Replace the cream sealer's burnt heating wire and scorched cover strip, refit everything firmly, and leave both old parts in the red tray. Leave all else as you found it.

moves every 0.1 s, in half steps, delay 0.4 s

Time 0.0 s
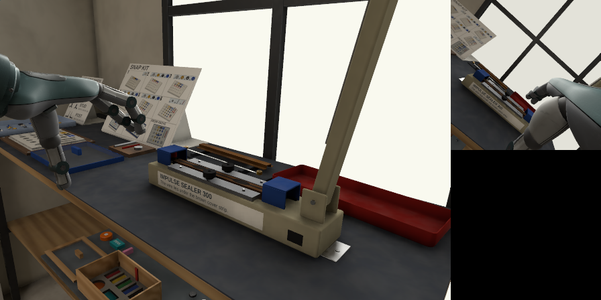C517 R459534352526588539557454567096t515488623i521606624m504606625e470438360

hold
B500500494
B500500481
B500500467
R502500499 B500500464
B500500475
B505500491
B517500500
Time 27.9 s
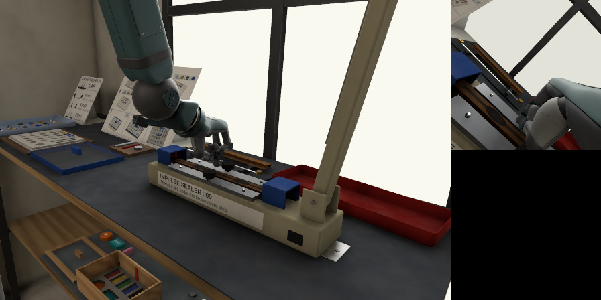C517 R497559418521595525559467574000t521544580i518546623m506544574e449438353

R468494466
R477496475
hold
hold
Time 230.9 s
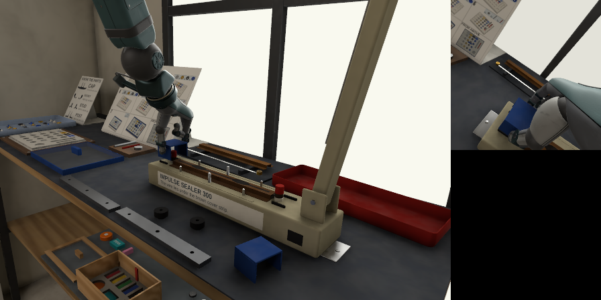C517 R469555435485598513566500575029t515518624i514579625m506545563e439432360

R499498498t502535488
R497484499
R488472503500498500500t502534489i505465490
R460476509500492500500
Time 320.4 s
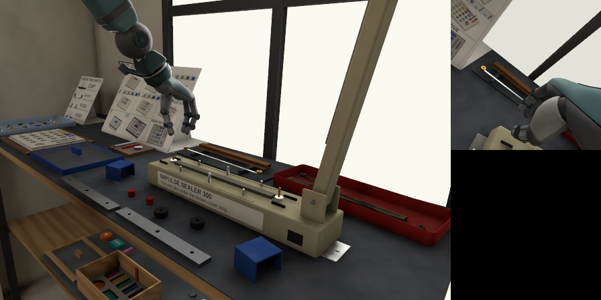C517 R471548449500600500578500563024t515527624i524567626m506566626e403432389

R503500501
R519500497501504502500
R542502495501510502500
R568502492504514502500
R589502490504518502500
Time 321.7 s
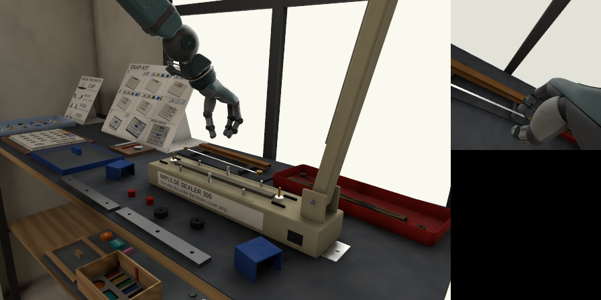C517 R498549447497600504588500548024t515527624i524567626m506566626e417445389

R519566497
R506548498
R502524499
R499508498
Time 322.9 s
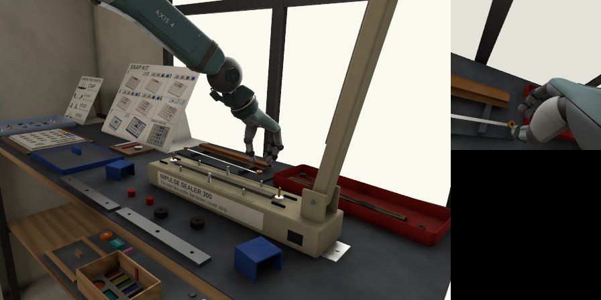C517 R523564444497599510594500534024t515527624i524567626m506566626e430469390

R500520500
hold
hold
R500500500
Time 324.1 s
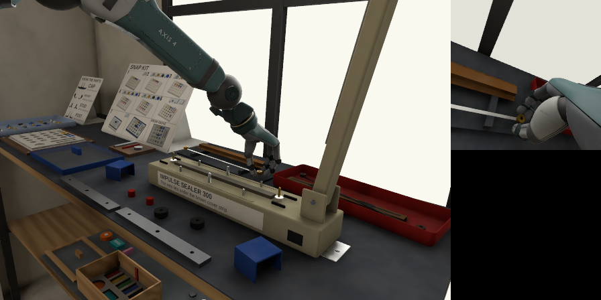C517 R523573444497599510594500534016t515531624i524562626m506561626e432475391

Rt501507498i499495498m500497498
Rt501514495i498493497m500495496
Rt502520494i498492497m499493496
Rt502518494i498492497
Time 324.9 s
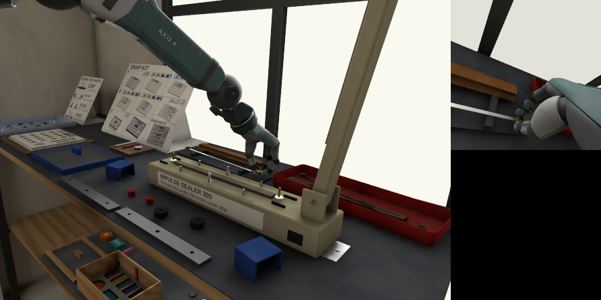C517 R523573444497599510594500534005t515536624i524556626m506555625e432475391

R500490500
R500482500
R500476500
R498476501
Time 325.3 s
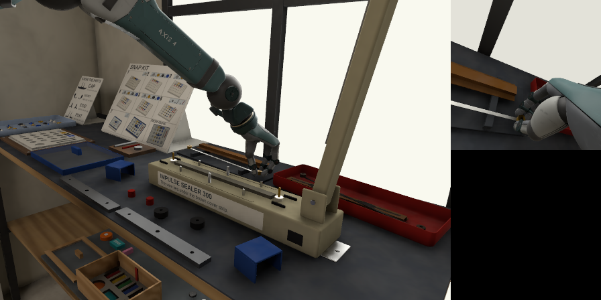C517 R523573444497599510594500534004t515536624i524555626m506555625e432475391

R498470501
R500460500
R500452500
R500446500
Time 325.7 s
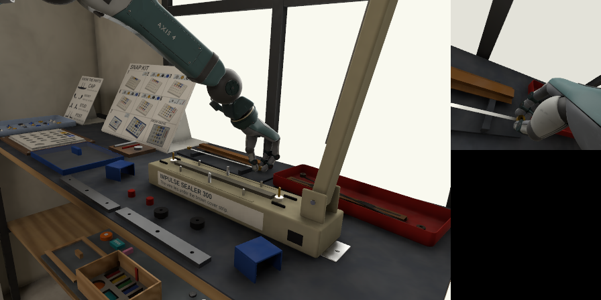C517 R523569444497599510594500534004t515536624i524555626m507555625e432473391

R498444501
R500442500
R500444500
R500446500
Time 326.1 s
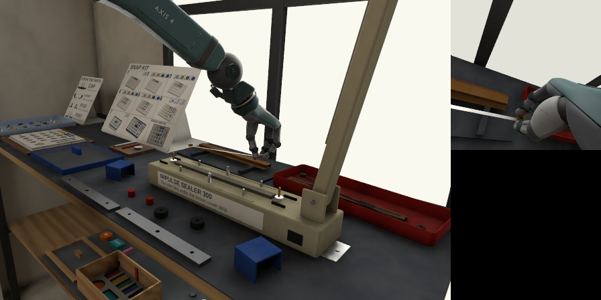C517 R523561444497599510594500534004t516536624i524555626m507555625e430467390

R498452501
R498462501
R498480501
hold
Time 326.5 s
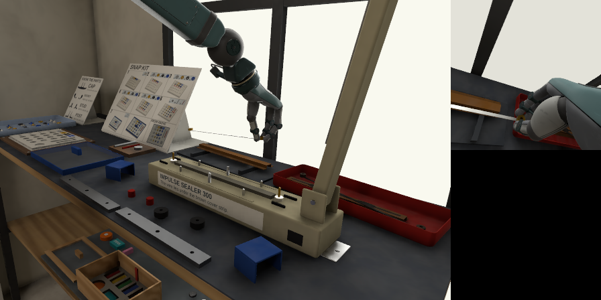C517 R523549444497599510594500534004t516536624i524555626m507555625e428461389

Rt501517494m499494498
hold
R496498498
R484498486
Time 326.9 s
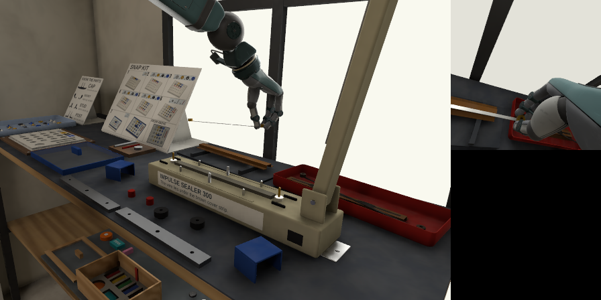C517 R523542444497599510594500534004t516536624i524555626m507555625e426457388

R471500473
R458500465500502500500
R451500458
R446500454500504500500
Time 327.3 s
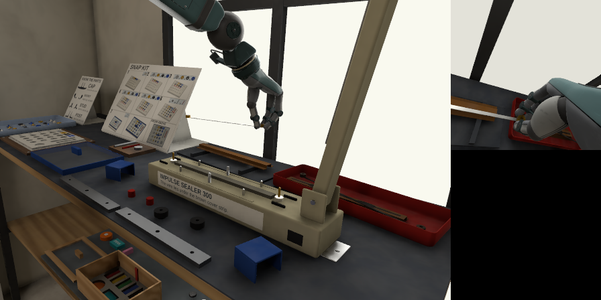C517 R522542443497599510594500534004t515536624i524555626m506555625e426456388

R443498451
R440498448499504503500
R440500448499504503500
R443500449499504503500
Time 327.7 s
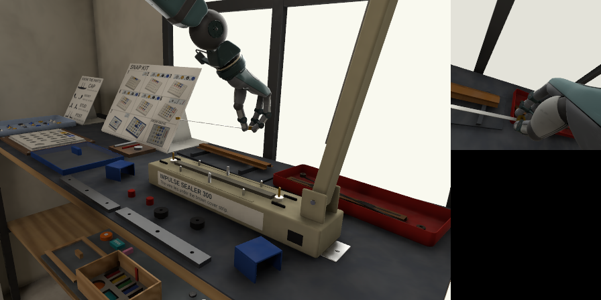C517 R513542435497600510595499533004t515536624i524555626m506555625e421447384

R441500450498504501500
R441500450498504501500
R443500449498504501500
R443500449498504501500
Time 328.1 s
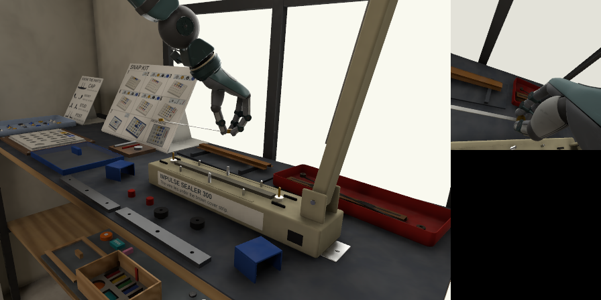C517 R501542425497599510596499530004t515536624i524555626m506555625e414436379

R441500450501506502500
R440500448501506502500
R442500447498506501500
R443500449498506501500
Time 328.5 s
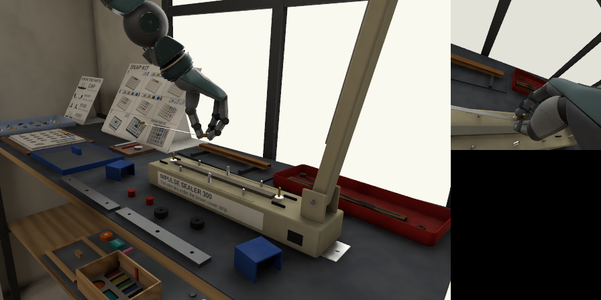C517 R490542415498599510596499527004t515536624i524555626m506555625e407428374

R441500450498506501500
R445502452498506501500
R451500458498506501500
R459500462499506503500m500493496
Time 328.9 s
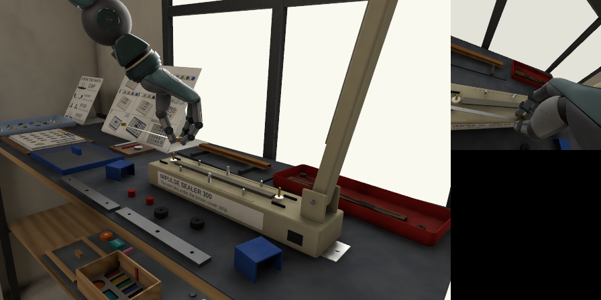C517 R476542403498599510597499523004t515536624i524555626m506555625e400422369

R466500469
R482500483500502500500
R494500494
hold
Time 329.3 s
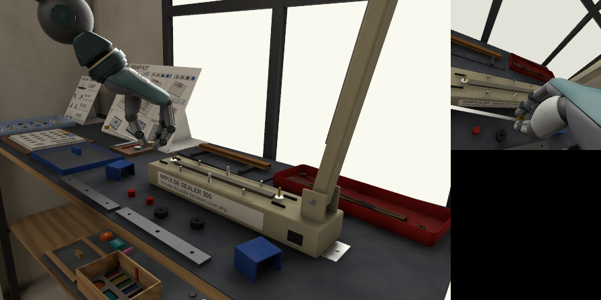C517 R465542393498599510598500519004t515536624i524555626m506555625e392417364

hold
B500500505
B500500519
B500500538
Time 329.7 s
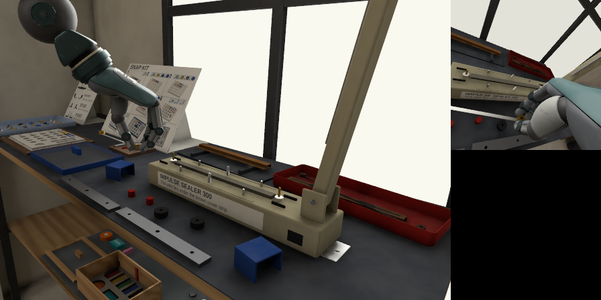C517 R461542390499599510599500517004t515536624i524555626m506555625e389416362

B500500552
R498500501 B500500557
B500500553
B500500541
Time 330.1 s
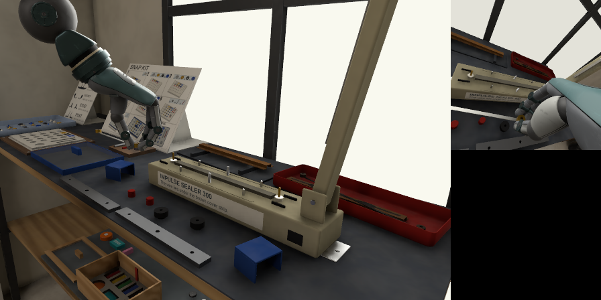C517 R460542393498599510598500520004t515536624i524555626m506555625e389416363

B500500522
R500500500 B496500506
R502500499 B487500499
B474500499
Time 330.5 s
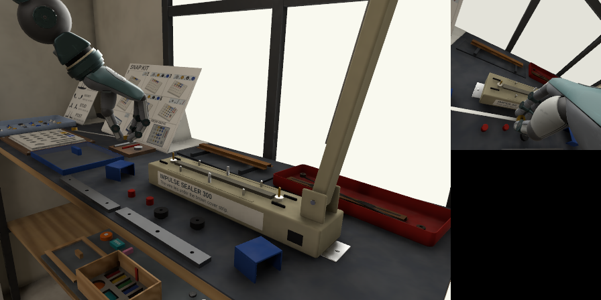C517 R450542407496600509593500536004t515536624i524555626m506555625e385416366

B462500500
B452500500
B445500500
Ri497490496m500494498 B439500500
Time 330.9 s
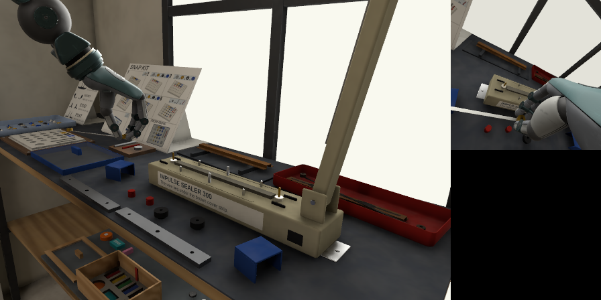C517 R451542407497600509593500538004t515536624i524555626m506555625e386416365

B435500500
B433500500
B434500501
B438500501
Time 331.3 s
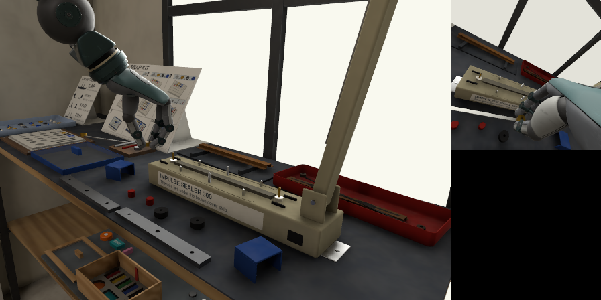C517 R467542393496600509593500538004t515536624i524555626m506555625e400416353

B444500500
B452500500
B462500500
B473500500
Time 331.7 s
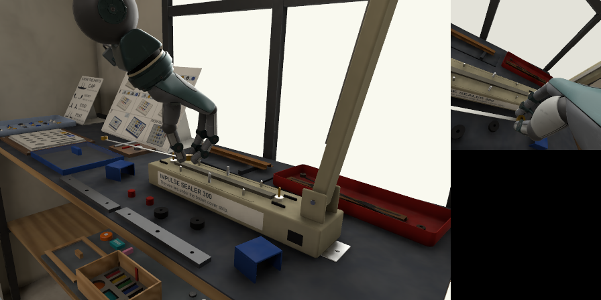C517 R488542374496600509593500538005t515536624i524555626m507555625e421416334

B485500500
hold
hold
hold
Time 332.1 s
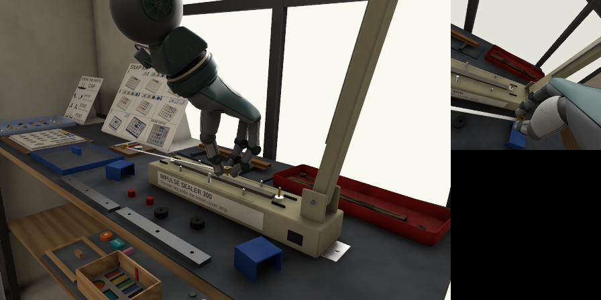C517 R502542362496599509593500538005t515536624i524555626m507555625e437416320

hold
hold
hold
hold
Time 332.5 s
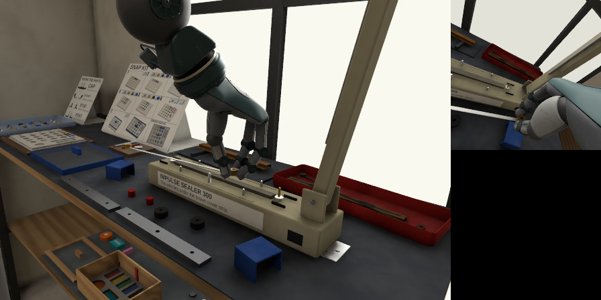C517 R504542361496600509593500538005t515536624i524555626m507555625e440416318

hold
R511502514
R524504530501498502500
R536506546
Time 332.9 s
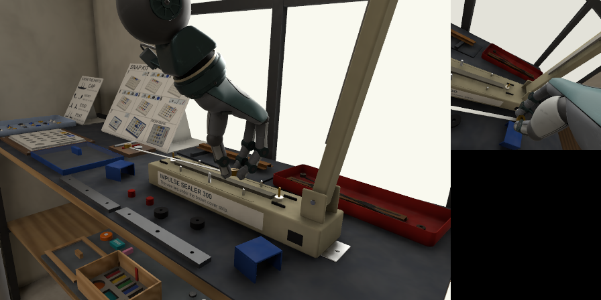C517 R504542360496600509593500538005t515536624i524555626m507555625e440416318

R543506556503496501500
R546506561
R546506561503498501500
R546506561503498501500
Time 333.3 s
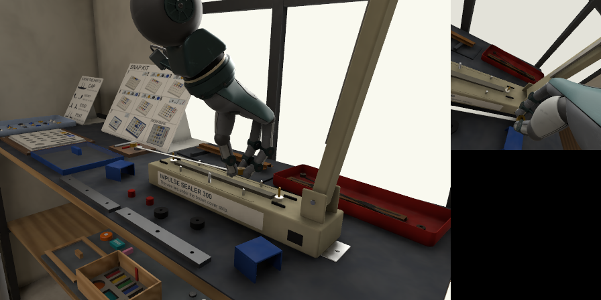C517 R507543364496599509592501538005t515536624i524555626m507555625e442417320

R544508557
R531514542502498499500
R515520524502500499500
R504514509
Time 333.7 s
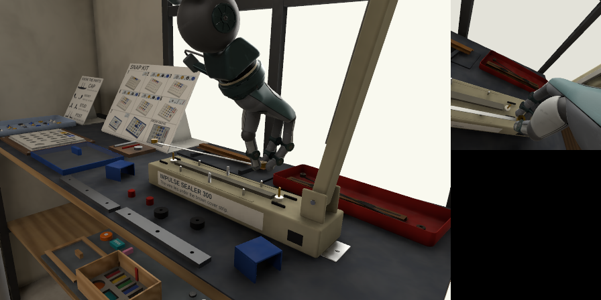C517 R517544377494599511591501540005t515536624i524555626m507555625e449422326

R499506503
hold
Rt503517494m499493497
R501500502
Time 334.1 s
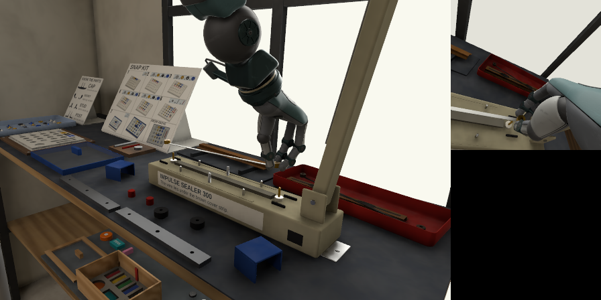C517 R523547384494599511591501541005t515536624i524555626m507555625e455427331

R512500507
R519504511
R514514507
R504522502
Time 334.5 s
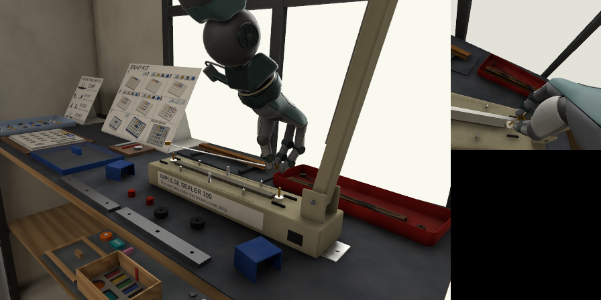C517 R523548384494599512591500541005t515536624i524555626m506555625e455428332

R500514500
hold
R500500500
hold
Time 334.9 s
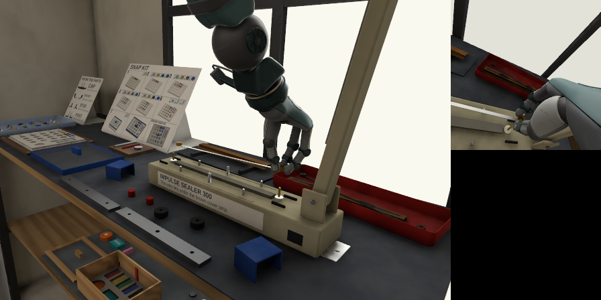C517 R526549386494599512591500541004t516536624i524556626m506555625e457430333

R497502499
R494502494
R490504488
R487506484500502500500
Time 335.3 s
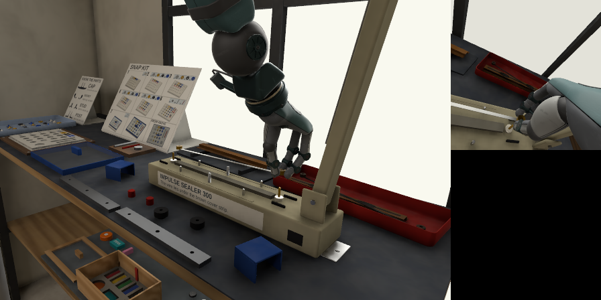C517 R526551386495599512591500541004t516536624i524556626m506555625e458431333

R486506485
R491508489
R494508494t501517493
R496510498
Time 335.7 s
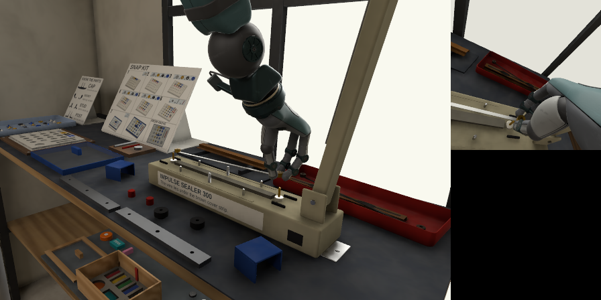C517 R525552384495599512591500541004t516536624i524556626m506555625e458430333

R500510500
R500512500
R500514500
hold
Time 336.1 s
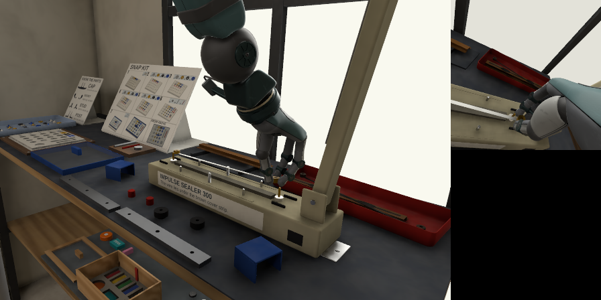C517 R523553382495599512592500540004t516536624i524556626m506555625e458430333

hold
R498500501
hold
hold
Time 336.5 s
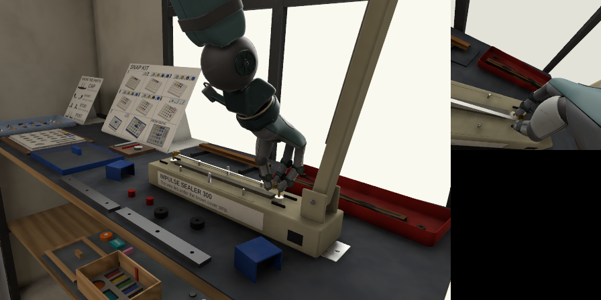C517 R523556382495599512592500540004t516536624i524556626m506555625e459431333

Rt500517494
R500492500
R500482500
R498476501
R498474501
R499480503
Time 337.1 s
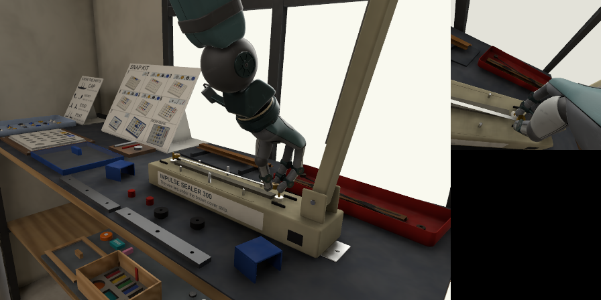C517 R523556382495599512592500540004t516536624i524556626m506555625e459432334

hold
R500498500
hold
hold
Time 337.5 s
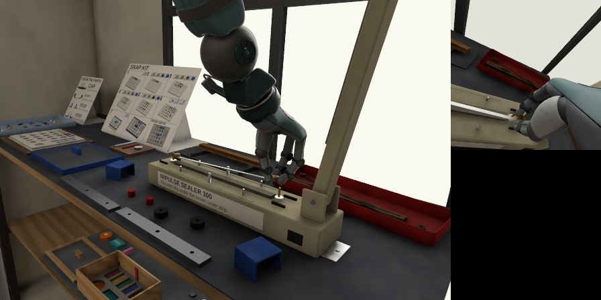C517 R523552382495599512592500540005t515536624i524556626m506555625e457429332

R505500508
R511502514
R511504514
R509506511
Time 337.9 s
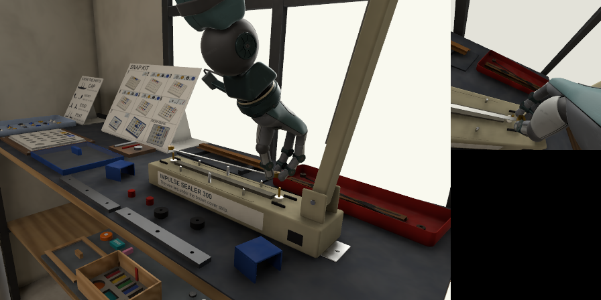C517 R523551382495599512592500540004t515536624i524556626m506555625e456429332

R504504507
R500502504500500500500
hold
hold
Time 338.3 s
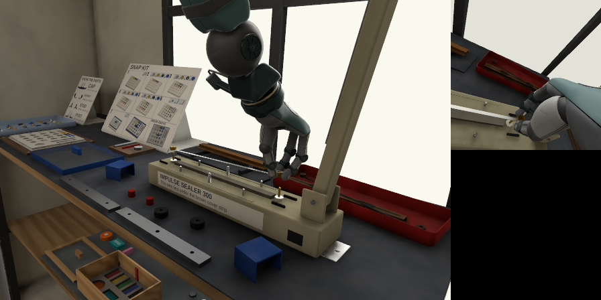C517 R525551384495599512591500540005t515536624i524556626m506555625e457430333

R498502497
R495504496
R496506498
R498510501
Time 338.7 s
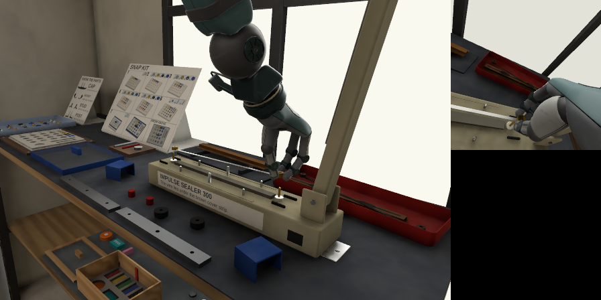C517 R525552385494599512591500541004t515536624i524556626m506555625e458431333

R500514500
R500512500
R498508501
hold
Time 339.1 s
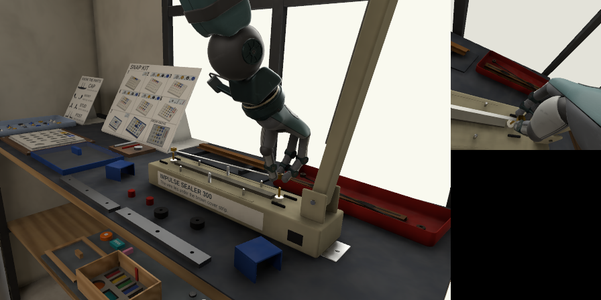C517 R525552384495599512591500541004t515536624i524556626m506555625e458431333

hold
hold
R500496500
R500494500
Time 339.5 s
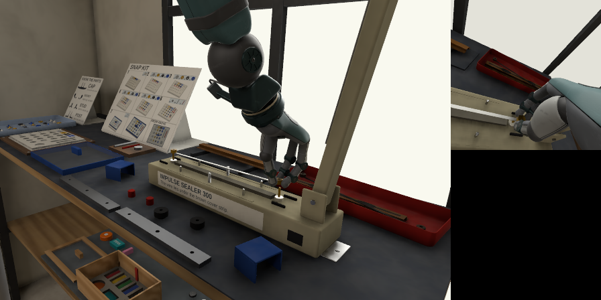C517 R525555384495599512591500541004t515536624i524556626m506555625e459432334

hold
R501498497
hold
hold
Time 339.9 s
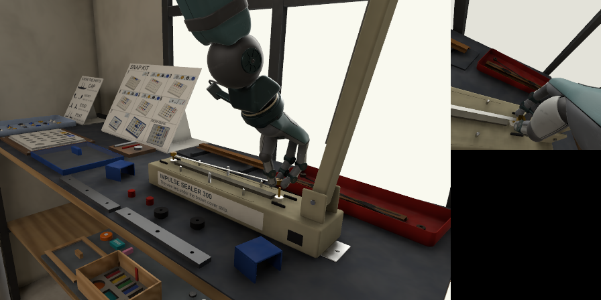C517 R525555385494599512591500541005t515536624i524556626m506555625e459432334

R503498501
R504498502
R502500503
hold
R497498499
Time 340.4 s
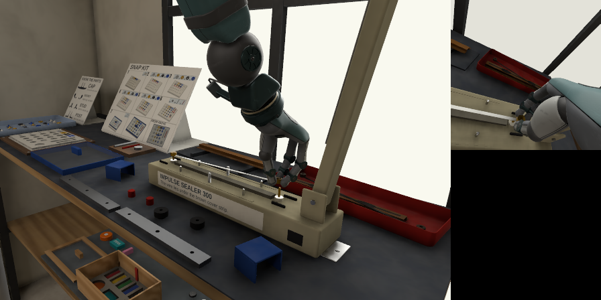C517 R525554384495599512591500541005t515536624i524556626m506555625e459432334

R495498496
R497500495
R500500496
R502502499
R504504502
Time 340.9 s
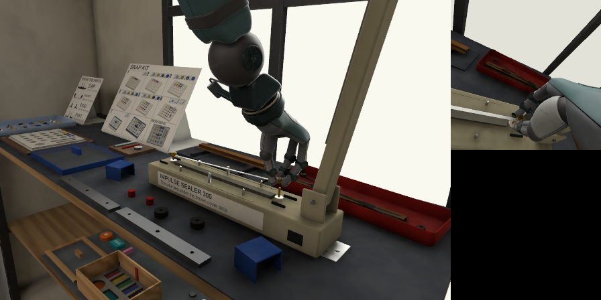C517 R525554385494599512591500541005t515536624i524556626m506555625e459432334

R504508502
R501508502
R500506500
hold
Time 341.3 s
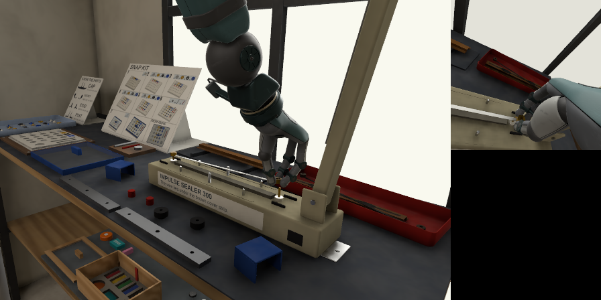C517 R524554384495599512591500541005t515536624i524556626m506555625e459432334

hold
hold
R502500503499496498500
R504500507496494498500
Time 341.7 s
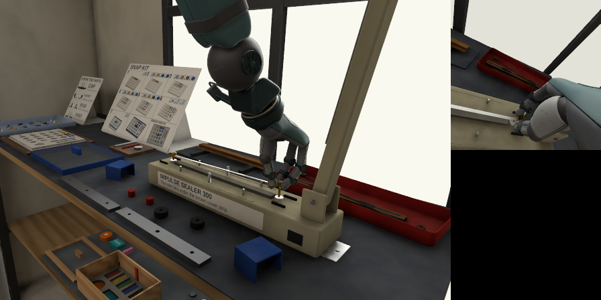C517 R525556384494599512591500541005t515536624i524556626m506555625e460433334

R505500508496494498500
R504500507497494499500
R500502504497496499500
R499500503
hold
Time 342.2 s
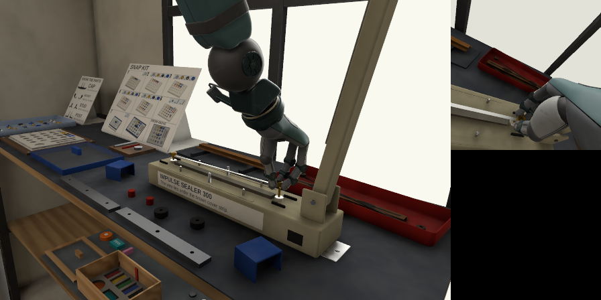C517 R525556385495599511590500543005t515536624i524556626m506555625e460433335

hold
R500504500
R501508502
R501508502
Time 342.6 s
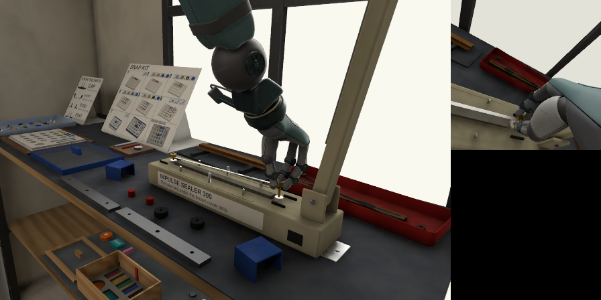C517 R526556386495600509589500545004t515536624i524556626m506555625e461434335

R500508500
R500506500
R500506500
hold
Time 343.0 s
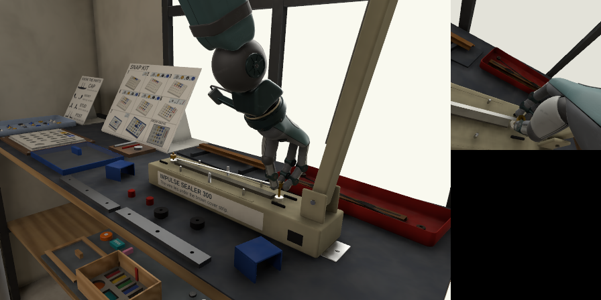C517 R526557386495600509589500545004t515536624i524556626m506555625e461434336

hold
hold
R500504500
R500510500
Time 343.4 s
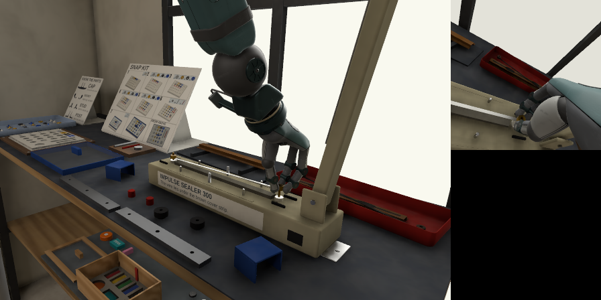C517 R526559386495600509589500545004t515536624i524556626m506555625e462435336

R500512500
R500510500
hold
hold
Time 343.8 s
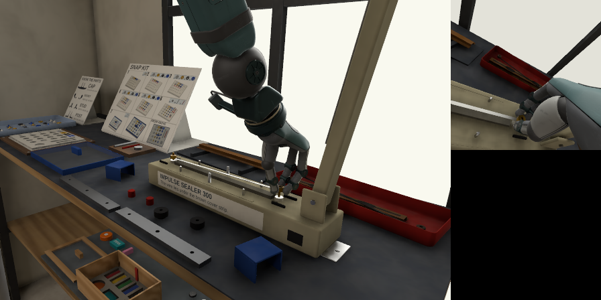C517 R526559386495600509589500545004t515536624i524556626m506555625e462435336

hold
Rt500508497i499495498m500497498
Rt500501500i500499500m500499500
Rt500498500i500502500m500502500
